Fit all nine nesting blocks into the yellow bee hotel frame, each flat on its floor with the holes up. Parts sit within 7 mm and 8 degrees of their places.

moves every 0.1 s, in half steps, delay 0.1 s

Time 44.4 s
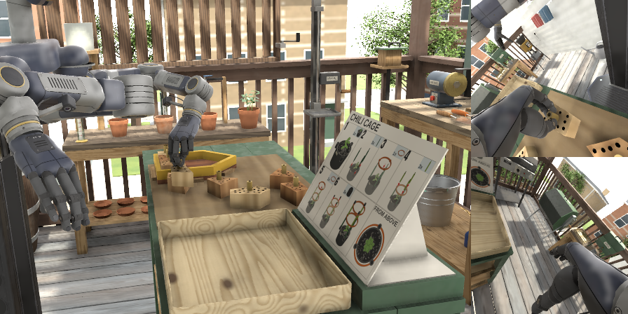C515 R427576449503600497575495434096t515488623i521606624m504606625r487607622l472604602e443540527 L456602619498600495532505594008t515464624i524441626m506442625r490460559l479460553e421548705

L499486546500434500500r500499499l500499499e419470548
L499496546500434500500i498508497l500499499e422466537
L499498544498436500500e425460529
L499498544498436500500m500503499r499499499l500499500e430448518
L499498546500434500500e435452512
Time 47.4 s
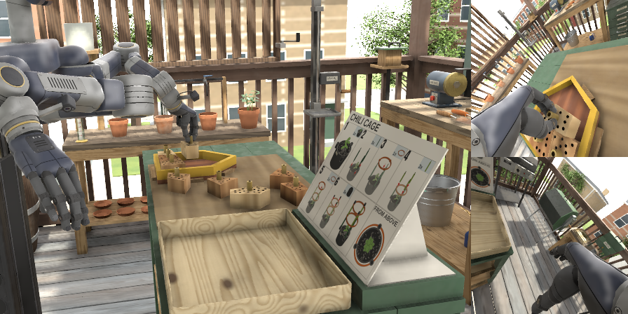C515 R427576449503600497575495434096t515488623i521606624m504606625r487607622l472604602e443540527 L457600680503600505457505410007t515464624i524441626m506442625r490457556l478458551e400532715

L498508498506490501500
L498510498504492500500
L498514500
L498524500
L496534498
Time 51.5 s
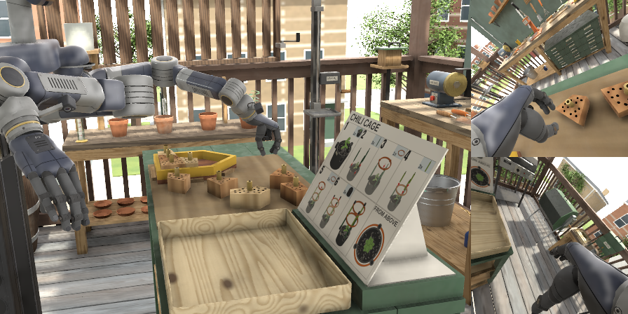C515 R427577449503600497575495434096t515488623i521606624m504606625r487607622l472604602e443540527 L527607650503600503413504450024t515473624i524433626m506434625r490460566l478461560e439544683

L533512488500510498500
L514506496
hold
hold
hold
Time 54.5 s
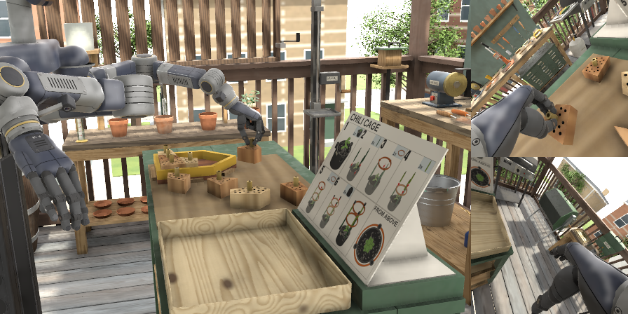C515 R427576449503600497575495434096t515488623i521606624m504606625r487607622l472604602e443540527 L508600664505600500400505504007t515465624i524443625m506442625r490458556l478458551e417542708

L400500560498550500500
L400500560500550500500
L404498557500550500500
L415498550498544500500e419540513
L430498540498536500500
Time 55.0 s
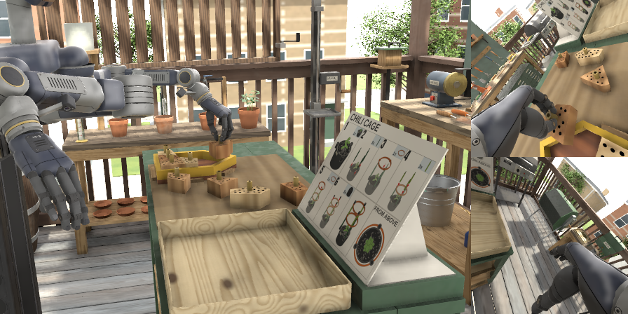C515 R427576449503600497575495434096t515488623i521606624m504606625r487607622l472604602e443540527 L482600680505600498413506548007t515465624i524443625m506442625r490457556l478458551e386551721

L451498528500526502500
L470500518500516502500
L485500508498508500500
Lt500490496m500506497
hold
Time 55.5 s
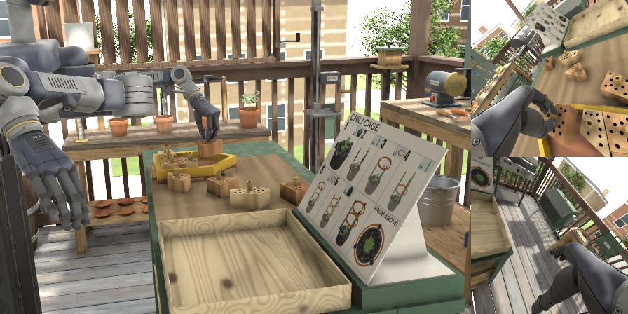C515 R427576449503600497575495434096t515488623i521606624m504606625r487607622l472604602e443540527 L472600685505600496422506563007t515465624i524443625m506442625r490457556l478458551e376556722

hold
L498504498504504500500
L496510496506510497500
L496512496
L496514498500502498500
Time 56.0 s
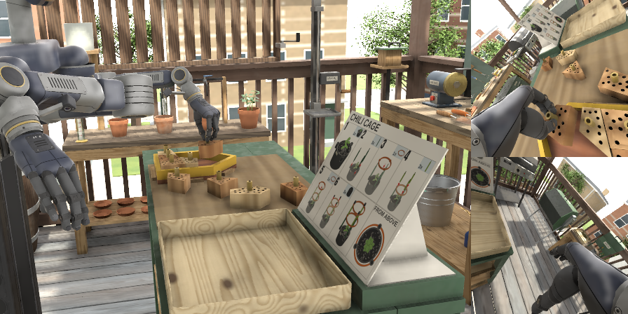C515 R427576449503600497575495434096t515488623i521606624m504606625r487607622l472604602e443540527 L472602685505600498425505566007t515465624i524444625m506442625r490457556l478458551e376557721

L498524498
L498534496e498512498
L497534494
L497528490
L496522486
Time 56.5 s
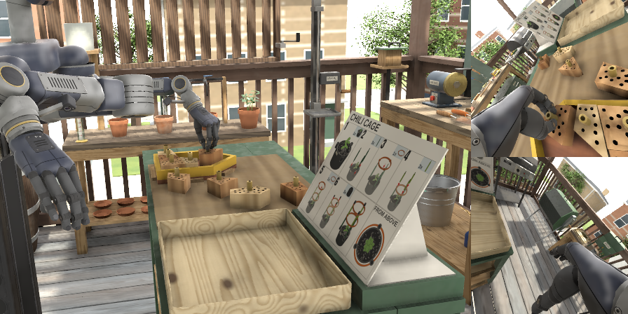C515 R427576449503600497575495434096t515488623i521606624m504606625r487607622l472604602e443540527 L472610684506600498425506566007t515465624i524444625m506442625r490457556l478458551e376561721

L496518486
L495514491
L497508492
L498506496
L498504498
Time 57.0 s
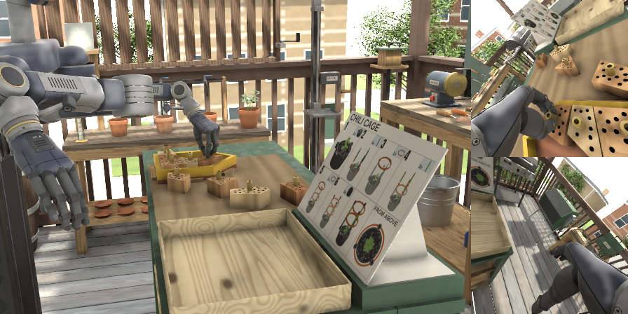C515 R427576449503600497575495434096t515488623i521606624m504606625r487607622l472604602e443540527 L472614682506600498425506566007t515465624i524444625m506442625r490457556l478458551e376564720

L498502500
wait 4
L498498498
hold
hold
Lt500492498i499503499m500504498
L498496498t500497499i500501499m500501499
Lt500501500i500499500m500499500
Lt500502500i500498500m500498500
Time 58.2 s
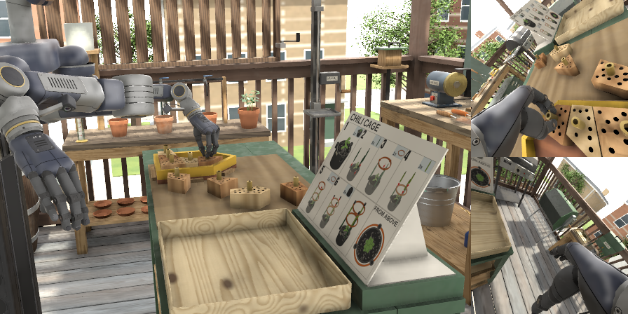C515 R427576449503600497575495434096t515488623i521606624m504606625r487607622l472604602e443540527 L472615682506600498425506566008t515465624i524443625m506441625r490457556l478458551e376564720

L498490500t500503500i500497500m500497500
L498482500t500504500i500496500m500496500
L498470498t500504500i500493500m500495500r500500503l500501504
L498460496t500503500r500501504l500501503e503472506
L504460485500498500500r500502507l501502505e513470505
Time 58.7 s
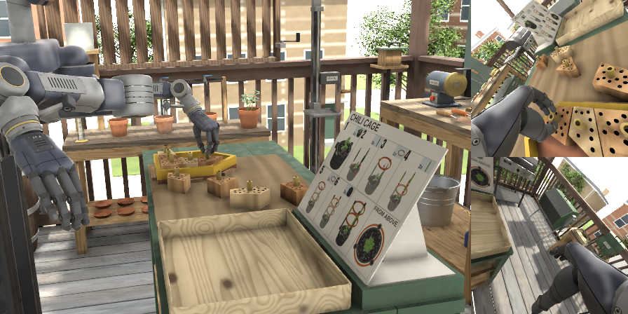C515 R427576449503600497575495434096t515488623i521606624m504606625r487607622l472604602e443540527 L472611682506600498425506566019t514470624i524438625m506436625r490457557l478459552e376563720

L513468470500494500500t501501500r500501504l500500503
L524482447500490500500r499500503l500500503
L534494424500488500500r500500502l500500502
L543498404500486500500r500500502e579466491
L550498392498482500500r500500502l501500501
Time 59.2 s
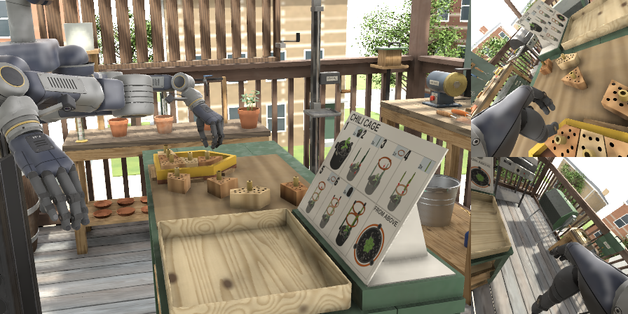C515 R427576449503600497575495434096t515488623i521606624m504606625r487607622l472604602e443540527 L476605673506600498422506562023t515472624i524434625m506434625r490459563l478460557e384556721

L551498383498480500500l501500501
L551498383498480500500r500501501
L551498385498480500500r500501501l500501501e614478443
L551500387500480500500
L553504387500480500500
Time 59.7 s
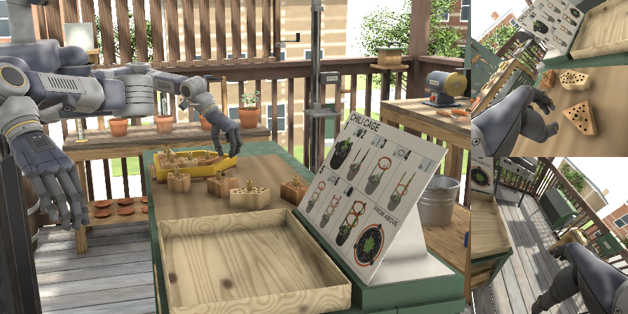C515 R427576449503600497575495434096t515488623i521606624m504606625r487607622l472604602e443540527 L492605639505600498412505546023t515472624i524434625m506434625r490460566l479461559e413548711

L549510388498480500500e598506408
Re500500502 L543516400498482500500e577510413
L535520419500486498500e556514425
L524518445500490498500e536512446
L512510468498494500500
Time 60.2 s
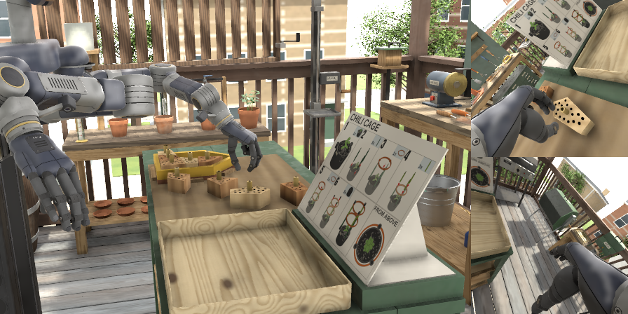C515 R427577449503600497575495434096t515488623i521606624m504606625r487607622l472604602e443540527 L505608611505600499405505531023t515472624i524434625m506434625r490460566l478461559e437549688

L505504487
L500500498
hold
hold
hold
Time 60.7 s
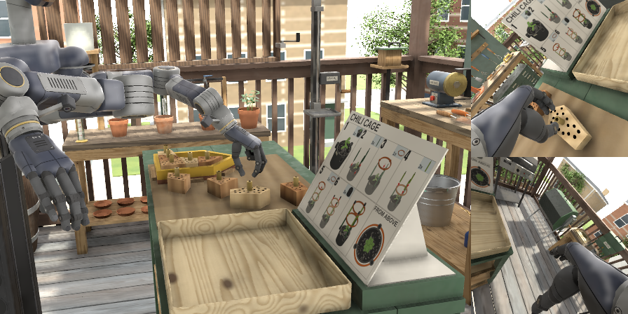C515 R427577449503600497575495434096t515488623i521606624m504606625r487607622l472604602e443540527 L507610607504600498404505529023t515472624i524434625m506434625r490460566l478461559e439550683

hold
hold
L498498504
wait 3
L496512500
L496524500502500498500
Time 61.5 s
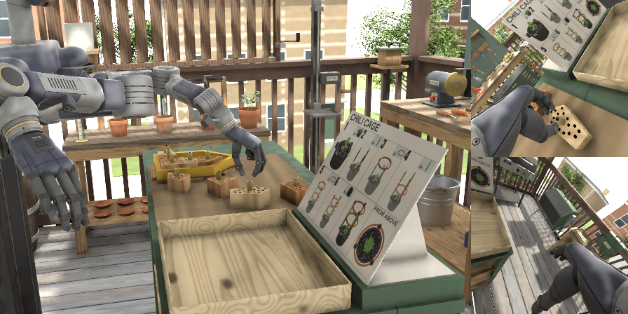C515 R427577449503600497575495434096t515488623i521606624m504606625r487607622l472604602e443540527 L507610607504600498404505529023t515472624i524434625m506434625r490460566l478461559e439550684

L498532500
L498534500500500500500t500497500i500503500m500504500
L498528500t500496500i500504500
L498518500i500504500m500505500
Lt500497500i500504500m500505500
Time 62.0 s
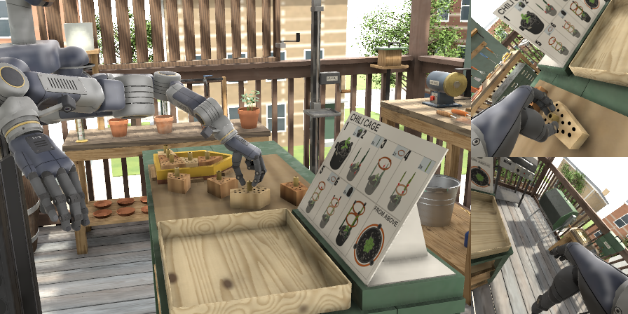C515 R427577449503600497575495434096t515488623i521606624m504606625r487607622l472604602e443540527 L507618607505600499404505529018t515470624i524437625m506437625r490460566l478461559e439555683

L498500502t500497500i500504500m500505500
Li500504500m500505500
Lt500497500i500504500m500499499
Lt500502500i500505500
Lt500499500i499500500m500502499
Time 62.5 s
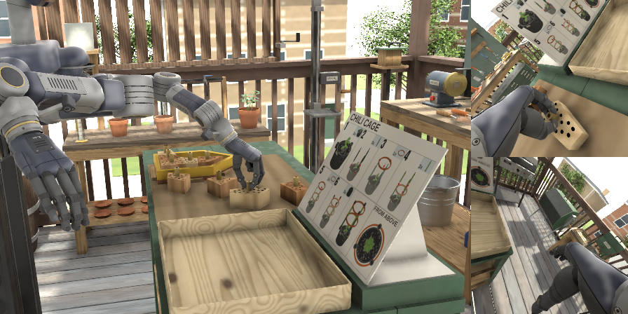C515 R427577449503600497575495434096t515488623i521606624m504606625r487607622l472604602e443540527 L507619607505600499404505529010t515467624i524442625m506442626r490460566l478461559e439556683

Lt500494498i499502499m500505499r500500499l501500499
L498498502m500505499r500500497l501500497
L498490502t500493498i499503499m500505499e502488498
L496476504t500493498r500500497l501500497
L492454515t500492498m500505498r500500497
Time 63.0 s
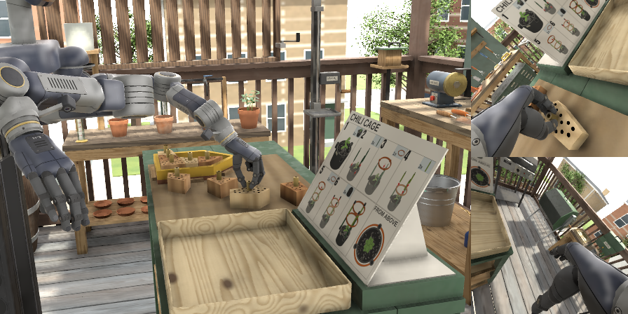C515 R427576449503600497575495434096t515488623i521606624m504606625r487607622l472604602e443540527 L507618607505600499404505529009t515466624i524443625m506442625r490460564l479461557e439555683

L486436532500498500500i499503499r500500497l501499498
L476424557t500491497i499504498m500506497r500500497l500500498e472458552
Re500498504 L467422582500498500500t500490497r500500497l500500498e453454566
L462428605500496500500l500500498e433462580
L455440618r500499498l500499498e417468582
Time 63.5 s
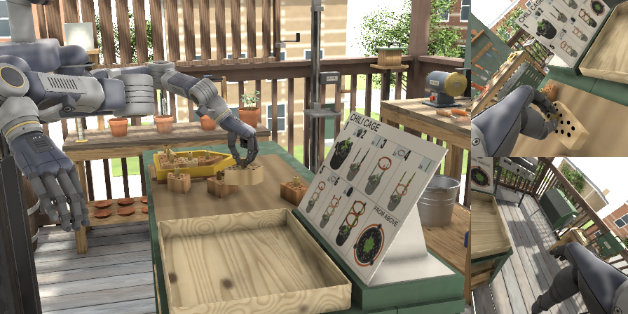C515 R427577449503600497575495434096t515488623i521606624m504606625r487607622l472604602e443539527 L503602619505600499404505527008t516466624i523444625m506443625r490460559l479461553e432545694

L454464622500496500500e406482579
L452486624500496502500e403502570
L454496624500496502500r499499499l500499499e400508560
L454500622500496500500e395508550
L453500620500496500500e394510540
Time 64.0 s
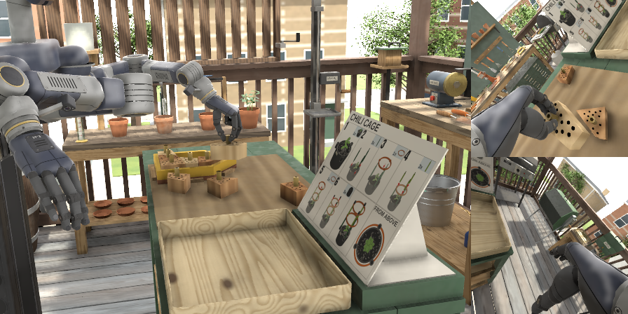C515 R427576449503600497575495434096t515488623i521606624m504606625r487607622l472604602e443539527 L491593652505600499403505524008t516466624i523444625m506443625r490459557l479459551e406542715

L454498622500496502500i500503499m500507497r500498499l500499500e399516530
L454498622500496500500e404516519
L455498618500496500500e409520512
L460500603e430520506
L467504584500498502500e450516502
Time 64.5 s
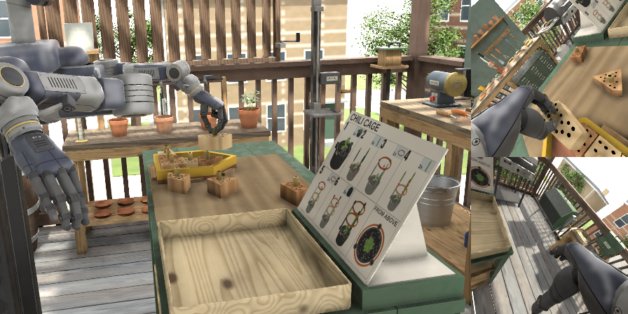C515 R427576449503600497575495434096t515488623i521606624m504606625r487607622l472604602e443539527 L478594686506600499402506520008t516466624i524444625m507443625r490457556l478458551e377546722

L477518559
L486526536502498500500
L492526515
L494518503
L498508498
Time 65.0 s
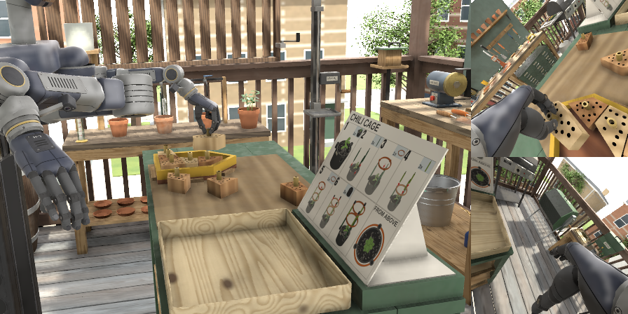C515 R427576449503600497575495434096t515488623i521606624m504606625r487607622l472604602e443540527 L473599701505600499402505518008t516466624i524444625m507443625r490457556l478458551e368552722

hold
Li499502500m499508496
hold
hold
hold
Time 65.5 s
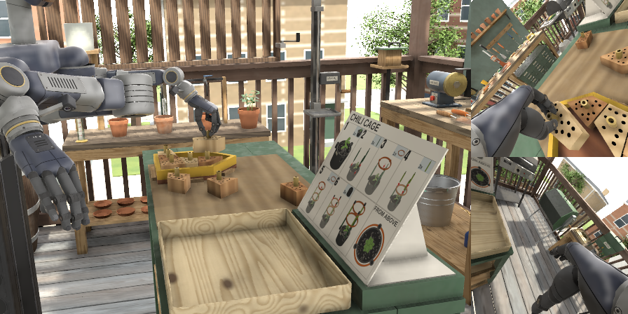C515 R427576449503600497575495434096t515488623i521606624m504606625r487607622l472604602e443540527 L473600700505600500402505518008t516466624i524443625m506443625r490457556l478458551e368553722

L498496496
hold
hold
hold
L500502498500504498500
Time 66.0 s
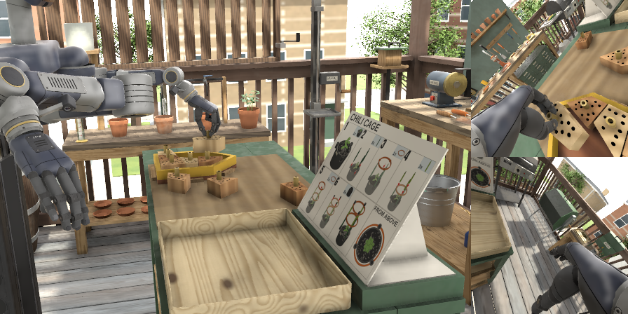C515 R427576449503600497575495434096t515488623i521606624m504606625r487607622l472604602e443540527 L473600700505600500402505518008t516466624i523443625m506443625r490457556l478458551e368553722

L502508498500510496500
L500510498
L498512500
L498524500e502510498
L500534498e504516498
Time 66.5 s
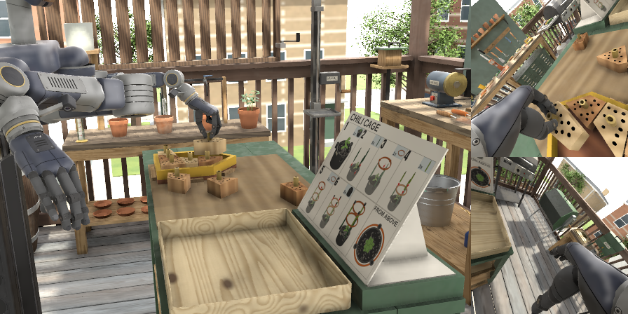C515 R427576449503600497575495434096t515488623i521606624m504606625r487607622l472604602e443540527 L474602700507600499403507523008t516466624i523443625m506443625r490457556l478458551e368556722

L506534495e508514499
L507528495e512514499
L511520495e514512498
L509520493e514512498
L507514495e512504501
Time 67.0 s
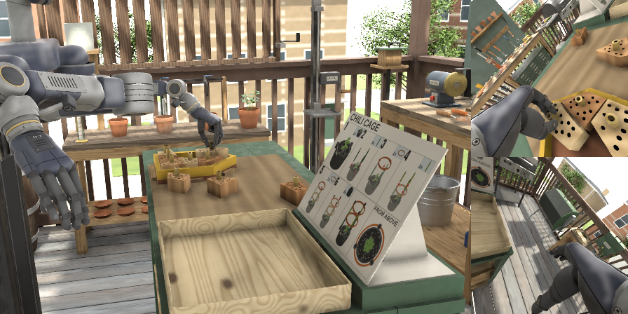C515 R427576449503600497575495434096t515488623i521606624m504606625r487607622l472604602e443539527 L476612699507600499403507523008t516466624i523443625m506443625r490457556l478458551e370560721

L504506496
L500504498
L498504498
hold
hold
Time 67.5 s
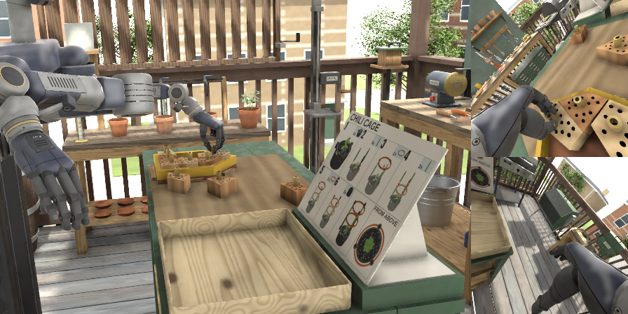C515 R427576449503600497575495434096t515488623i521606624m504606625r487607622l472604602e443539527 L477615698507600499403507522008t516466624i523444625m506443625r490457556l478458551e372561721

Lt499493498i500502499m499506497
Lt500497499i500501500m500502499
L498496500t500501500i500499500m500499500
L498494500t500502500i500497500m500498500
L498490500t500503500i500496500m500497500
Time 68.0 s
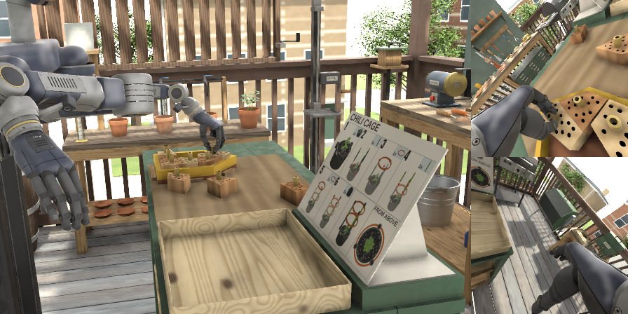C515 R427576449503600497575495434096t515488623i521606624m504606625r487607622l472604602e443539527 L477615698507600499403507522010t516468624i524443625m506442625r490457556l478458551e372561721

L498482498t500504500i500495500m500496500
L498470498t500505500i500493500m500493500r500500503l501502502
L498460496t500502500r500501504l500501503
L498462486500498500500r500502507l501502506
L501470470500494500500l500501504e512474503
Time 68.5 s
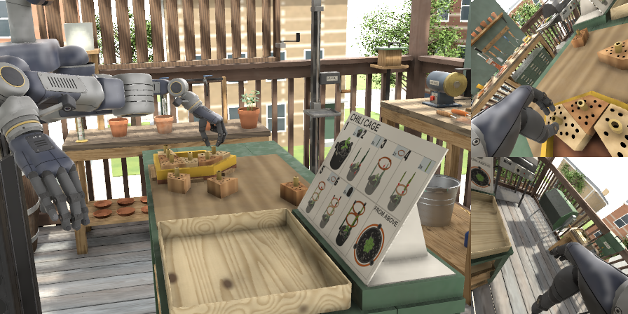C515 R427576449503600497575495434096t515488623i521606624m504606625r487607622l472604602e443539527 L477610698507600499403507522022t515473624i524436625m506436625r490457558l478459552e372558721

L506480443500490500500r500499503l500500502e523472503
L507492421500488500500r500500502l500500502e536476502
L508500398500484500500l501501503e558482497
L509500386500482500500
L510498380498480500500r500501501
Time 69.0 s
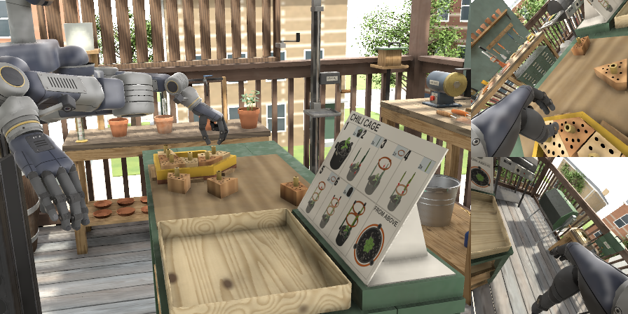C515 R427576449503600497575495434096t515488623i521606624m504606625r487607622l472604602e443539527 L479605681507600500401506513024t515472624i524434625m506434625r490459565l478461558e380552722

L510500380498478502500e606504476
L511506382498478502500e614508463
L509512384500480500500e617518448
L506518397500482500500e606518442
L506520415498486500500e584518444
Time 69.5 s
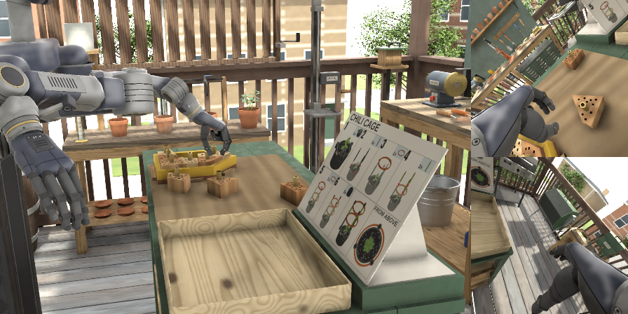C515 R427576449503600497575495434096t515488623i521606624m504606625r487607622l472604602e443539527 L482606652505600500400505496024t515472624i524434625m506434625r490460566l479461560e409554713

L506514443498490500500
L500510466500494500500
L498504484
hold
hold
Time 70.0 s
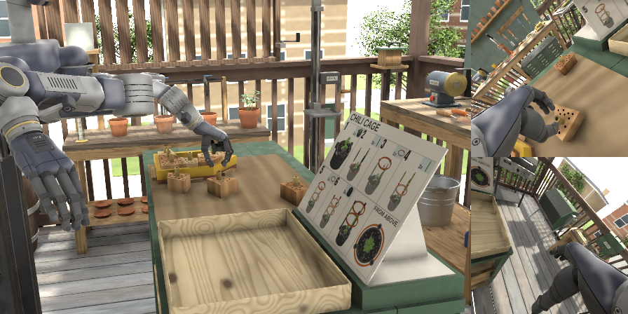C515 R427577449503600497575495434096t515488623i521606624m504606625r487607622l472604602e443539527 L483610634505600501401505486024t515472624i524434625m506434625r490460566l479461560e423557703

hold
hold
L498500502
L498500504
hold
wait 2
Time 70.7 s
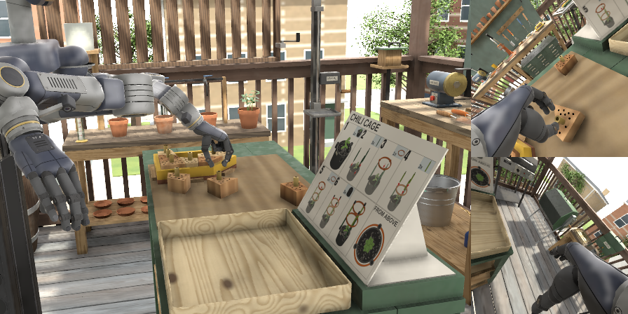C515 R427576449503600497575495434096t515488623i521606624m504606625r487607622l472604602e443539527 L484610634505600501401505486024t515472624i524434625m506434625r490460566l479461560e423558703

L498510498
L498524498
L498534500
L498534500t500496500i500504500m500504500e500516496
L498526500i500505500m500505500e500508498
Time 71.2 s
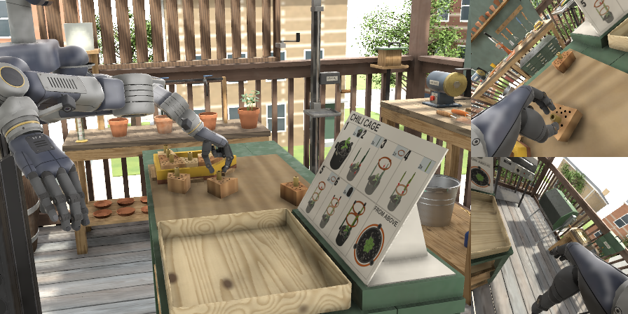C515 R427577449503600497575495434096t515488623i521606624m504606625r487607622l472604602e443539527 L484616634505600501401505486023t515472624i524434625m506434625r490460566l479461560e422560703

L498518500t499496500i500505500m500505500
Lt499496500i500505500m500505500
Lt500496500i500505500m500505500
Lt500496500i500505500m500505500
Lt500501500i500506500m500499500
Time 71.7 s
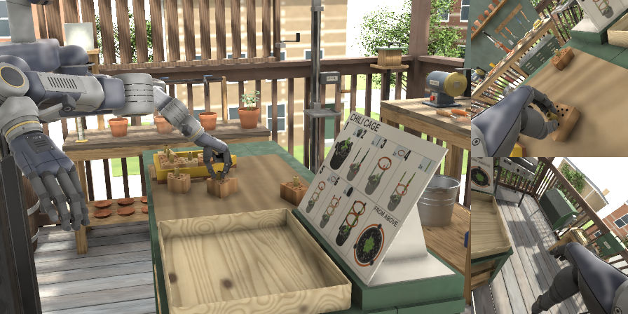C515 R427577449503600497575495434096t515488623i521606624m504606625r487607622l472604602e443539527 L484619634505600501401505486011t515467624i524441626m506441626r490460566l479461560e422562702

Lt500496498i499502499m500502498
Lt501491497i499502498m500504497r500500498l500499498
Lt501490497r500500497l501500497
Lm500504499r500500497l501500497
L498488500t501493498i499503499r500500497l501500497
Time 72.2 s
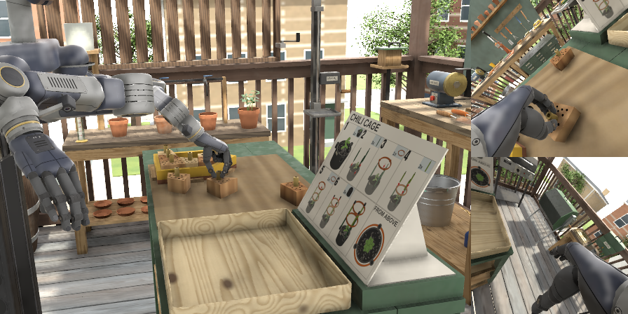C515 R427577449503600497575495434096t515488623i521606624m504606625r487607622l472604602e443539527 L484619634505600501401505486009t515466624i524443625m506442625r490460563l479461557e422562702

L496476502r500500497
L494456515500502500500i499504499r500500497l500500498
L490438533500506500500r500500497l500500498e473462529
L483426558500510500500t500492498m500505498l500499498e447452546
L475422579500514500500t501490497i499505498r500499498l500499498e418456558
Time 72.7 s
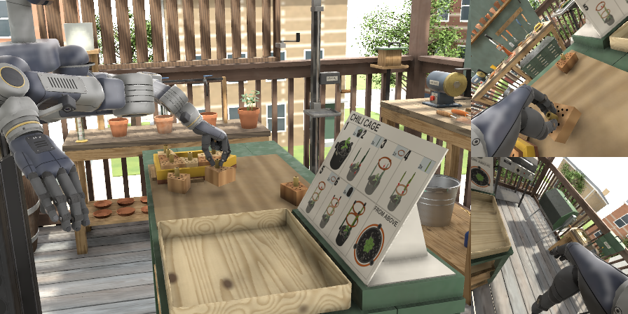C515 R427577449503600497575495434096t515488623i521606624m504606625r487607622l472604602e443539527 L483610637505600501401505488009t515466624i524443625m506442625r490460559l479461554e419557706

L469428600500518500500t501489497m500506497e390462561
L465440613498520500500l500499499e369472555
L463464619498522500500r499499499l500499499e362488542
L465488619500522500500
L465498619500522500500
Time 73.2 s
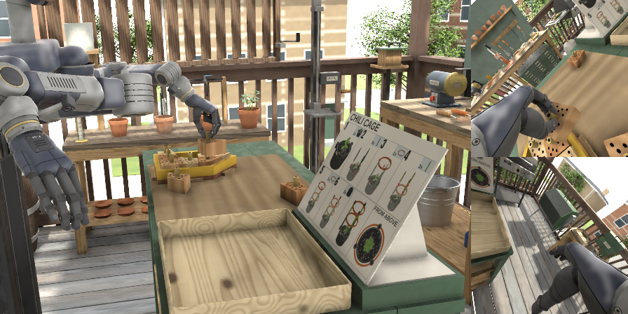C515 R426576449503600497575495434096t515488623i521606624m504606625r487607622l472604602e443539527 L474594668505600499400505507008t515465624i524443625m506442625r490459557l478459552e388548721

L465498619500522500500r500498499l500499499
L466500621502522500500e421524495
L465500617502522500500e445522492
L469502600500520500500e465526492
L475504581500518500500e483524494
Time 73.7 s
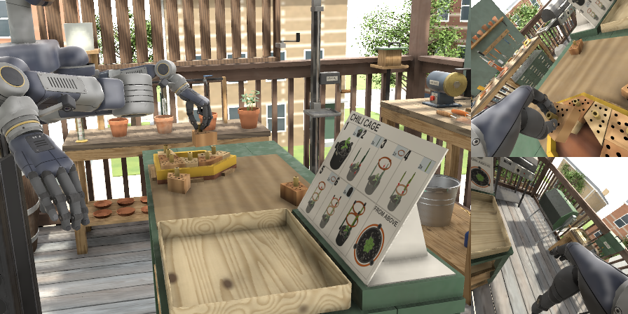C515 R427576449503600497575495434096t515488623i521606624m504606625r487607622l472604602e443540527 L465594701505600498404505526008t515465624i524443625m506442625r490457556l478458551e362555721

L482518556502512500500e491520495
L488528534502508500500
L492526515
L496518504
L498508498
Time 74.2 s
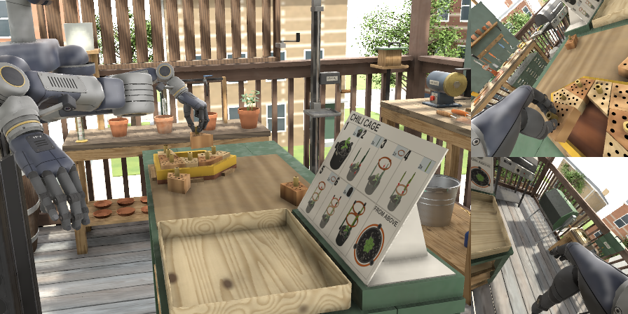C515 R427576449503600497575495434096t515488623i521606624m504606625r487607622l472604602e443539527 L461600712505600498406506534008t515465624i524443625m506442625r490457556l478458551e359562719

hold
hold
hold
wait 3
L498498496
hold
